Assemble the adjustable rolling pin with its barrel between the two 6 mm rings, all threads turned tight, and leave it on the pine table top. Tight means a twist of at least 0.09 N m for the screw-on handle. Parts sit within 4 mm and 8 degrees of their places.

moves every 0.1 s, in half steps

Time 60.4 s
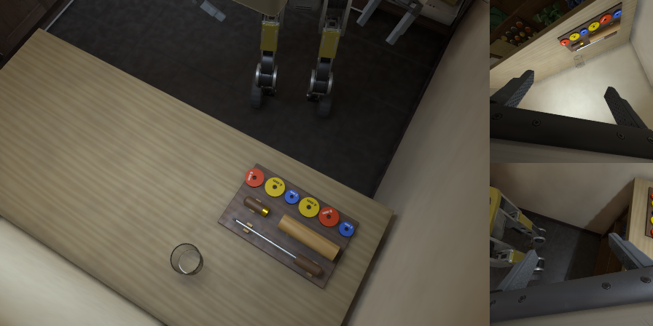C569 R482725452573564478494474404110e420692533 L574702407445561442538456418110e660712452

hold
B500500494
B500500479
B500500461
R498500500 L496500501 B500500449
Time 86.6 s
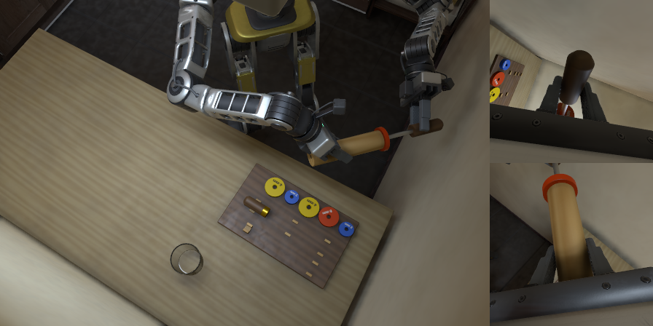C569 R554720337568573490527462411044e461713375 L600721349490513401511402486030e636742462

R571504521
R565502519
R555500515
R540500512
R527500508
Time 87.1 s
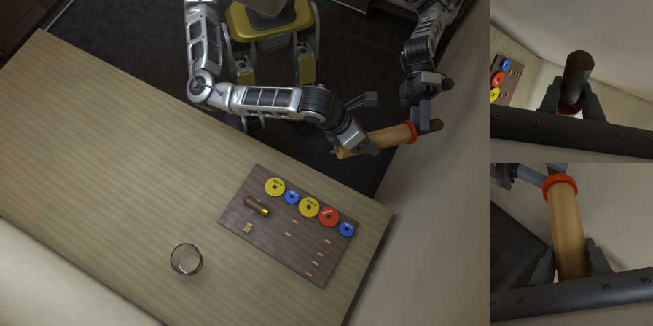C569 R570721342568573490527462411044e473711375 L600721349490513401511402486030e636742462

R512498505
R502498501
hold
hold
R500500502500500500516
hold
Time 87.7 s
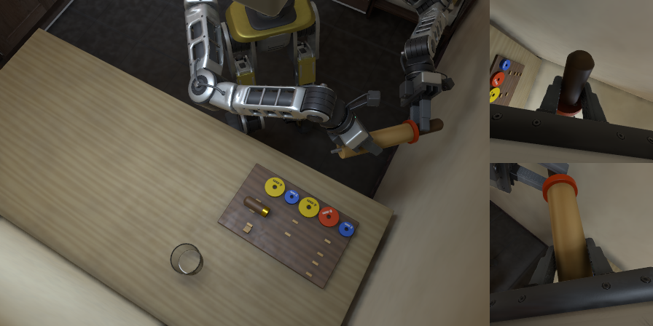C569 R572721342568573490527462412044e475711375 L600721349490513401511402486030e636742462

hold
R500500500
R492492500
R476478502
R457464503e470492497
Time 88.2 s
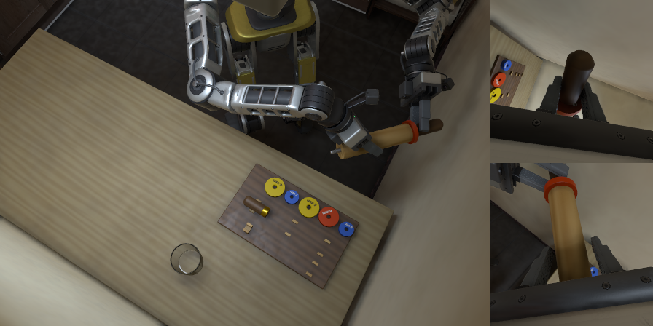C569 R570719342568573490527462412060e473710375 L600721349490514401511402485030e636742462

R445452504e465492499
R439458497502502500500
R441476486504506501500
R440502468507512504500
R438522450511518503500
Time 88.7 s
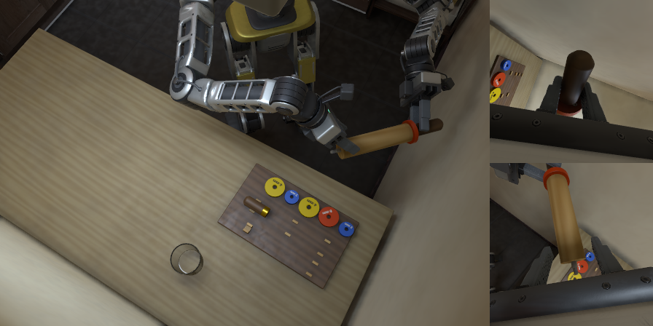C569 R554711339567574488523465409060e463708375 L600721349490514401511402485030e636742462

R435540438514522505500
R436550436516524506500
R452564440516526506510
R472580447516528506500
R495590458516528506500
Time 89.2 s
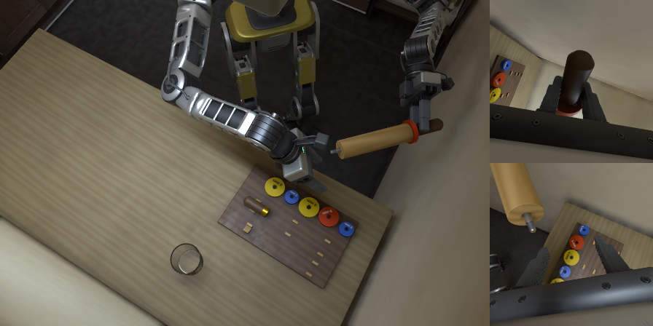C569 R540727323560579485502480402070e458712376 L600721349490514401511402485030e636742462

R515594471514528505500
R528594479514526505500
R530596482514524505500
R533594483514524505500
R533594483514524505500
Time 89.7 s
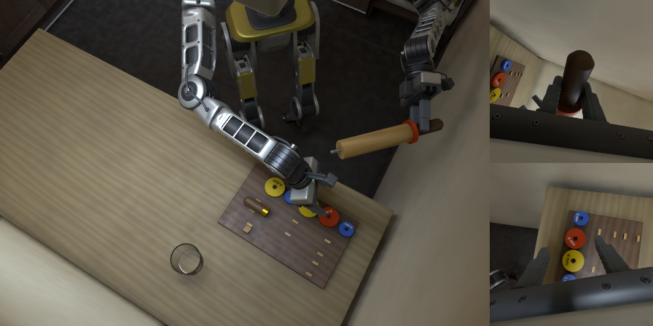C569 R546753316552584483479493403070e468720377 L600721349491514401511402485030e636742462

R531592484512522505500
R528590487510518506500
R520578491507514502500
R511560495502508501500
R501538498
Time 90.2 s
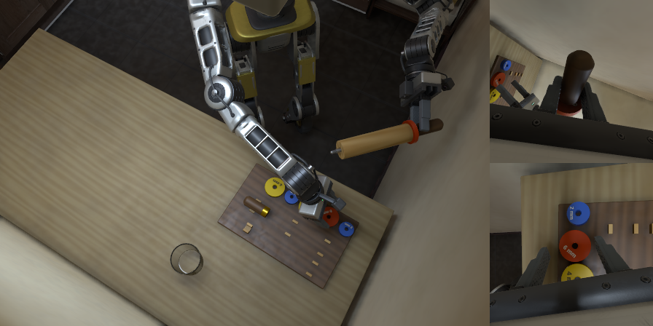C569 R553775313546587483465500406070e483724379 L600721349490514401511402485030e636742462

R500516500500500500500
hold
hold
hold
hold
R503508495
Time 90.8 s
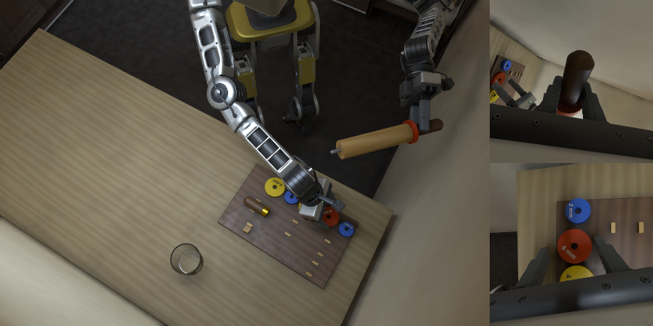C569 R553777313546587483465500406070e484724380 L600721349490514401511402485030e636742462

R504518493
R507520494
R505518497
R504510499
hold
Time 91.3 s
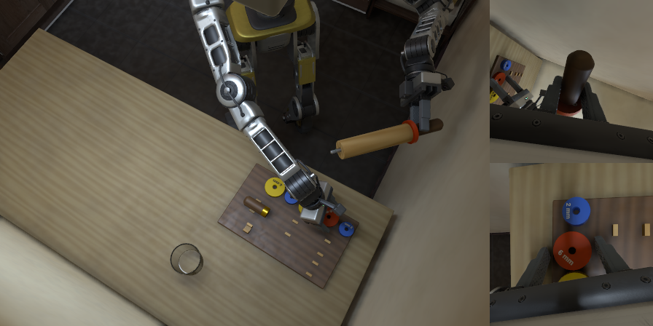C569 R554782312546587483465501406070e490723381 L600721349491514401511402485030e636742462

R500500500
R500500500500500500460
R500500500500500500460
R500500500500500500460
R500500500500500500490
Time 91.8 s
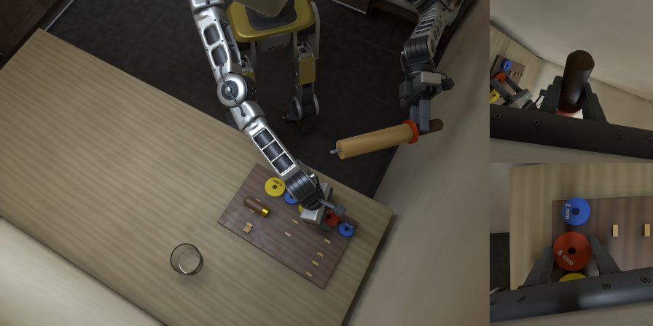C569 R554782312546587483465500406055e490723381 L600721349490514401511402485030e636742462

R500500502500500500490
R500500502500500500490
R498500500
hold
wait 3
R500478500
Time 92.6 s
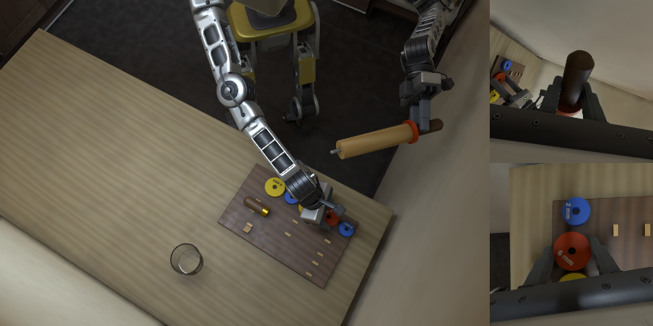C569 R554782312546587483465500406055e490723381 L600721349490514401511402485030e636742462

R500454500
R497434505502500493500
R493428512506502484500
R488438519508502475500
R486452524511500468500
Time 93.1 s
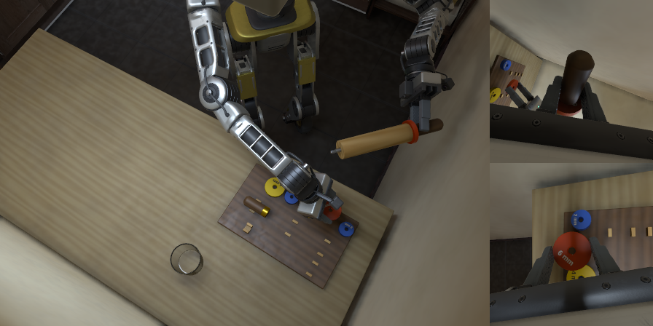C569 R553766314555582485464507407055e477723378 L600721349490514401511402485030e636742462

R484462527512500466500e436538508
R484462525511502464500e444542514
R484464527512502466500
R484462527510502466500
R484464525510502466500
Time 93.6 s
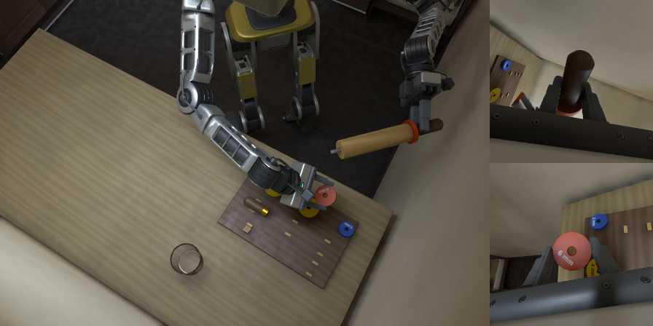C569 R548756321578562492468528409055e461733382 L600721349490514401511402485030e636742462

R482464525512500466500
R482462525512500466500
R484462525511502464500
R482462525510502465500
R482462525510502466500
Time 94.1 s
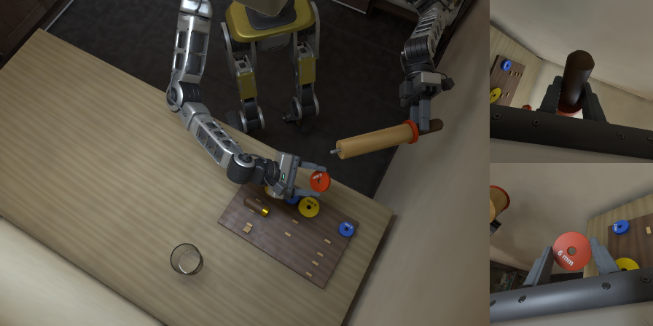C569 R543746328594534496479546414055e452742389 L600721349490514401511402485030e636742462

R479460524512502466500
R479460524512500466500
R479462524510500466500
R479462524510502466500
R479460524512502466500
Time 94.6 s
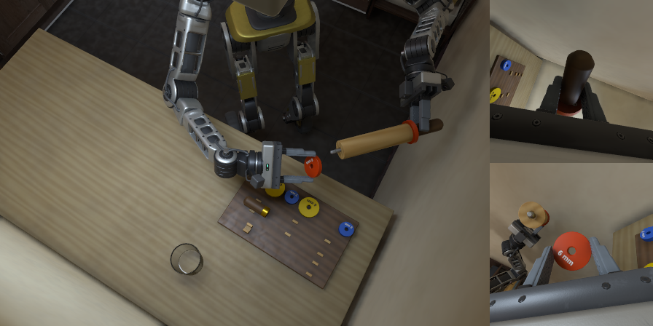C569 R537735334600503496495559420055e447751397 L600721349490514401511402485030e636742462

R477460524512502466500
R477462524510502465500
R477462522510500466500
R480468520509500471500
R485474514507502478500
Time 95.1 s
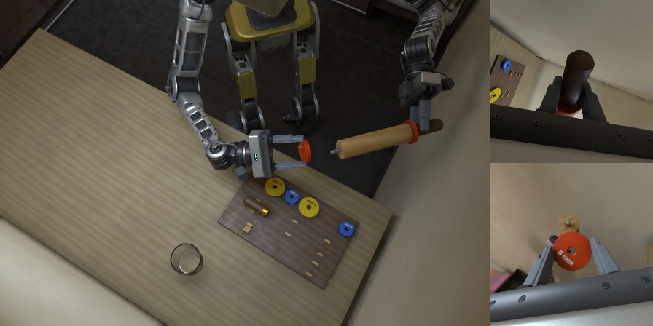C569 R532725340597476494512566426055e448759407 L600721349490514401511402485030e636742462

R492486508503500487500
R497494503501500496500
hold
hold
R514490488
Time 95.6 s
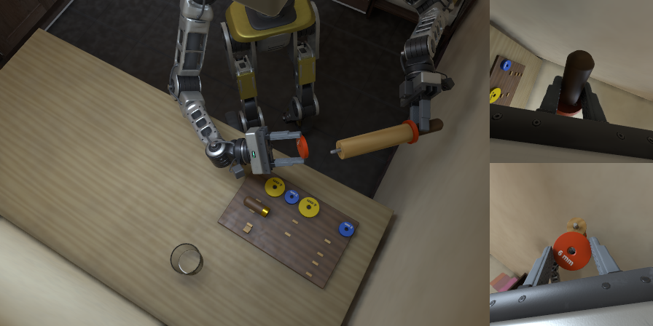C569 R530723341594468492517566427055e449760408 L600721349490514401511402485030e636742462

R527480475
R535472466
R537470466
R536478478
R529490493
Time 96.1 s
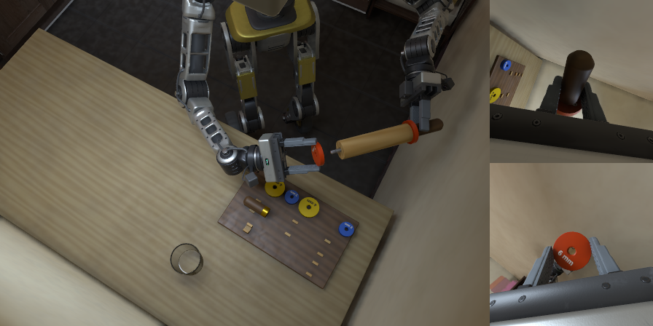C569 R539716334594468493517566427055e456756400 L600721349491514401511402485030e636742462

R525498502
R522500505
R522500507
R525500508
R527500508
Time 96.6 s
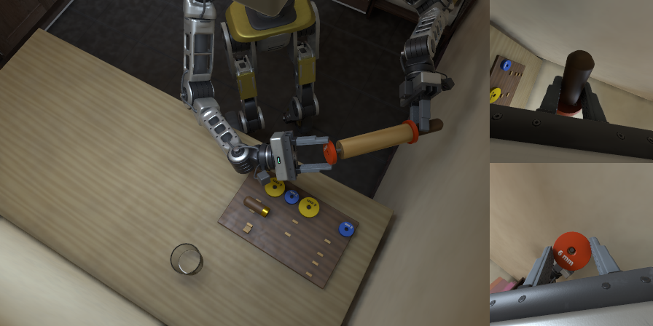C569 R546716335594468492517566427055e460756399 L600721349490514401511402485030e636742462

R525502508
R514502505
R505500503
hold
hold
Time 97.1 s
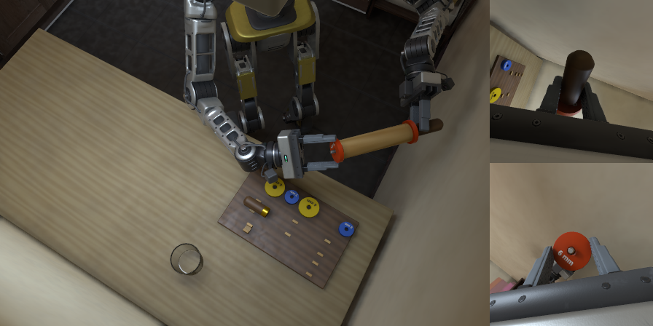C569 R549717336594468492517566427055e462756399 L600721349490514401510402485030e636742462

R500500500500500500516
hold
hold
hold
R487500497
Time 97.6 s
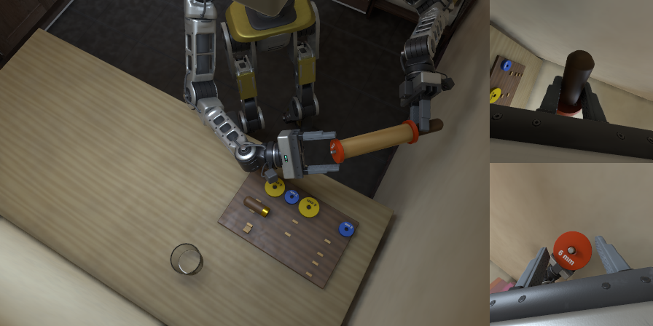C569 R549717336594468492517566427071e462756399 L600721349491514401510402485030e636742462

R465498490
R445504485499502504472
R433514482495504512500
R438528483490506519500
R451544486488508528500
